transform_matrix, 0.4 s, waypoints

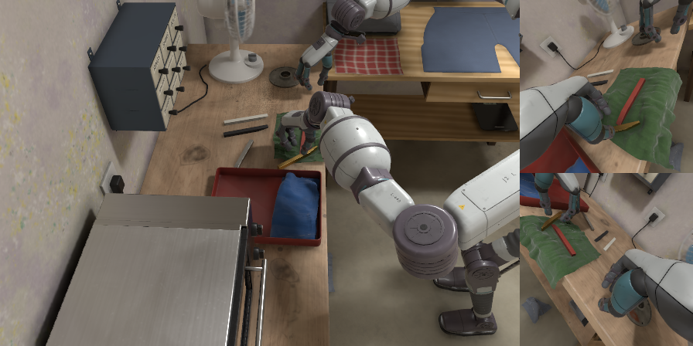R 669 -337 876, 0 -1 -100, 91 42 0, 24, tips 21 36 153, 30 80 155, 6 81 154. L 716 -31 864, 0 0 -100, -80 60 1, 25, tips 21 -35 154, 30 -80 154, 5 -80 154. Base. Camera 700 984 1855, 9 -67 -74, -100 -9 -4
right matrix: -0.424 0.906 -0.003 0.669 0.906 0.424 -0.006 -0.337 -0.004 -0.005 -1.000 0.876; gripper: 0.024; thumb: 0.021 0.036 0.153; index: 0.030 0.080 0.155; middle: 0.006 0.081 0.154
left matrix: -0.603 -0.798 -0.004 0.716 -0.798 0.603 0.005 -0.031 -0.002 0.006 -1.000 0.864; gripper: 0.025; thumb: 0.021 -0.035 0.154; index: 0.030 -0.080 0.154; middle: 0.005 -0.080 0.154
base: 0.000 0.000 0.000

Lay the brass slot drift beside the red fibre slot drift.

right gripper: 0.025; thumb: 0.021 0.036 0.154; index: 0.030 0.081 0.155
left matrix: -0.779 -0.627 -0.015 0.717 -0.627 0.779 0.004 -0.001 0.009 0.012 -1.000 0.848
